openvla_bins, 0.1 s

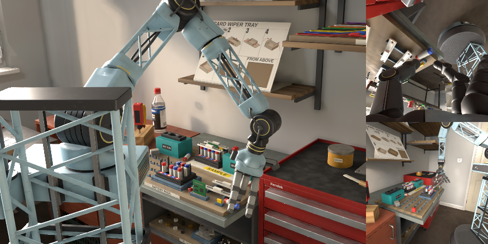R 184 241 1479, -29 85 44, -5 44 -89, 32, tips 0 -29 176, 30 124 157, 0 26 178, -30 125 157. Base. Camera 1633, -4 -95 -31

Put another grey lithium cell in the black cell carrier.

128 131 128 130 146 147 42 128 128 128 128 128 128 128 128 128 128 128 128 128 128 128
